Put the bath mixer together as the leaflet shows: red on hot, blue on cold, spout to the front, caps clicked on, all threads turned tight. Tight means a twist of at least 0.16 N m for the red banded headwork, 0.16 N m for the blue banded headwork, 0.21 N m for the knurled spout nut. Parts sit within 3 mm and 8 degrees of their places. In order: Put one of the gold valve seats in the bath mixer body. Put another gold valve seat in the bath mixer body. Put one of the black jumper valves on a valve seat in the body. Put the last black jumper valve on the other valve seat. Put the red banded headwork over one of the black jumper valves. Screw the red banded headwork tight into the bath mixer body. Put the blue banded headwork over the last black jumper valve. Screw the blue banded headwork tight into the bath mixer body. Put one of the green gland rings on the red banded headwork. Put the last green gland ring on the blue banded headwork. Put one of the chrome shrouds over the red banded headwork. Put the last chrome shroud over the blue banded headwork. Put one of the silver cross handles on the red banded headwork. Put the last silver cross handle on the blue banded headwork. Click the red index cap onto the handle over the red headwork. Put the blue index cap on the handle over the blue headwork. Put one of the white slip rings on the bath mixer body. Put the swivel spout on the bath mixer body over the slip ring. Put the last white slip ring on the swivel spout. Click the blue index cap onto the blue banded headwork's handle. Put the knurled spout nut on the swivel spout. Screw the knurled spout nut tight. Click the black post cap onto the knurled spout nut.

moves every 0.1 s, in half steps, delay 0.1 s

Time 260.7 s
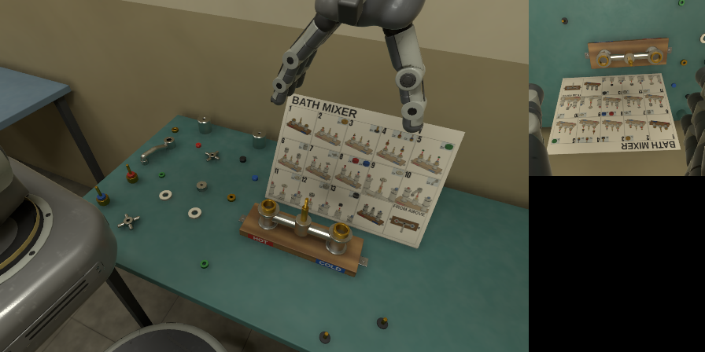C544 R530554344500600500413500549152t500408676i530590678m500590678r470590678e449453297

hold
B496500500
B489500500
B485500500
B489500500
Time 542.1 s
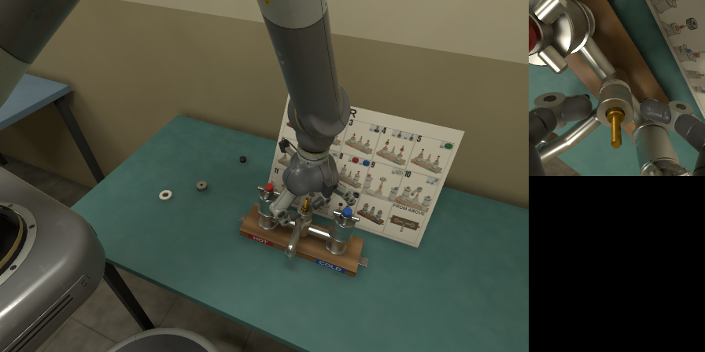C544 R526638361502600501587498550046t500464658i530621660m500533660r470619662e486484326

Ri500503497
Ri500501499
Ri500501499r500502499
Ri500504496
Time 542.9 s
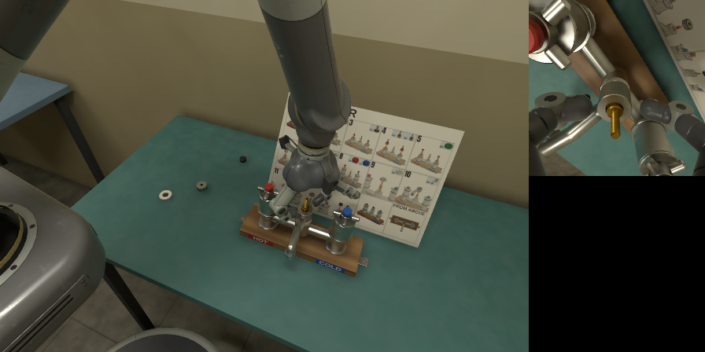C544 R526632361502600501587497550046t500464658i530622660m500533660r470623658e483480325

R481436503500498500500t500501501i500502498m500496499r500500499
R464438509500494500500t500501500i500503497m500499500r500501499
R440452515500492500500i500503498m500497499r500501499
R422468518500490500500i500505496m500501500r500505496
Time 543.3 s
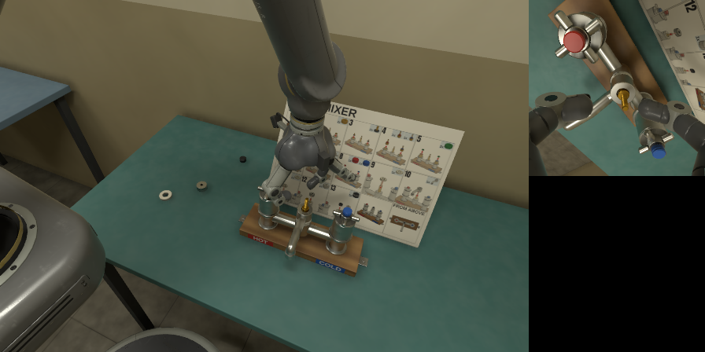C544 R517619363503600502585497553044t500464658i530621660m500532660r470621660e473471321

R410484520500488500500
R403498521500486500500i500502498r500503497
R400510522500486500500
R401516525500486500500e469492522
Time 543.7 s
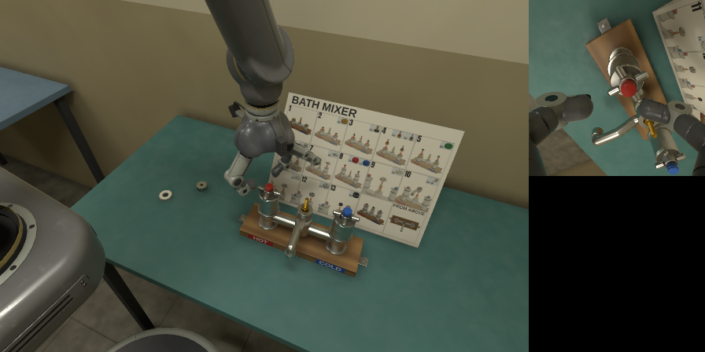C544 R496618368504600503579496561044t500465658i530623658m500532660r470625657e462465324

R403520526500484500500
R406524525500486500500i500503497
R405528526500486500500
R406530529502486501500
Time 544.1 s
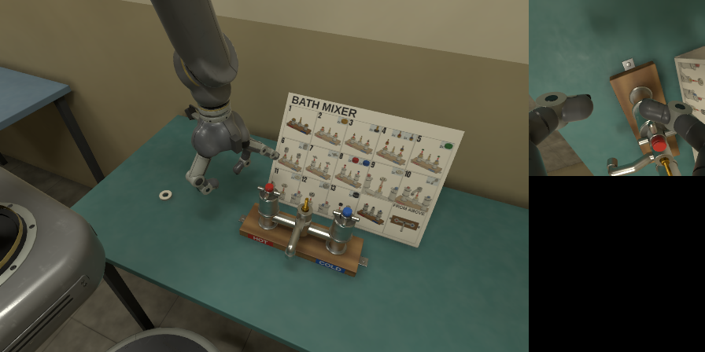C544 R475623374504600503571495570044t500465658i530623659m500532660r470625657e455465333

R408532530502486501500
R409534532503484499500
R414536536503484499500
R414538536500486500500
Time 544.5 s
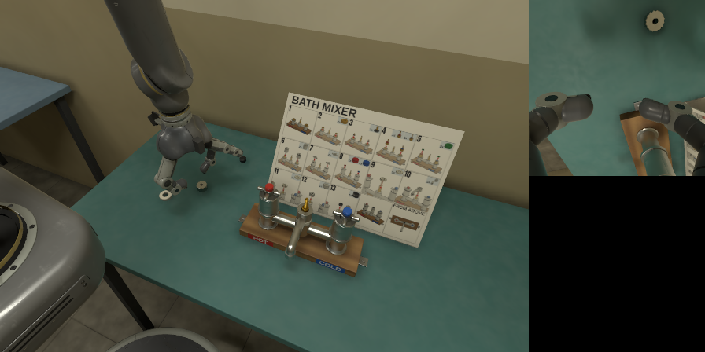C544 R455631381504600505563494578044t500465658i530623659m500532660r470625657e444469346

R419542541501486498500
R424546545503486499500
R430554545503486499500
R440560541503488499500
